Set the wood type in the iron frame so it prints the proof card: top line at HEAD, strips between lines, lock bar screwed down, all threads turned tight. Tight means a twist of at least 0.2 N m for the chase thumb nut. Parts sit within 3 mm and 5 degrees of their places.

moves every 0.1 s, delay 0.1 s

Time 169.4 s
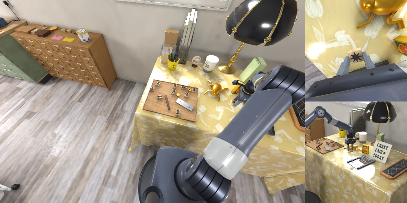C556 R648671359499600500544500590041e599569307

R551499483500496499500
R542499486500496499500
R531500489
R521501492500499499500
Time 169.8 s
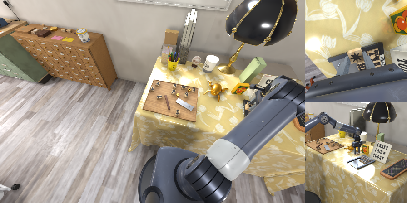C556 R669671352500600500539500592041e609580304

R511504496
R505508498500499500500
R500509499
R499506500
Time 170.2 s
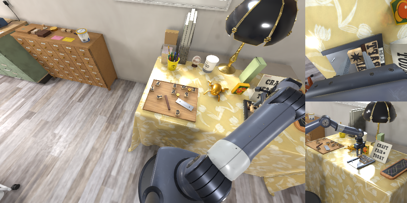C556 R673674351500600500537500593041e611584303

R499502500
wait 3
R499499499
R498499500
R498499500
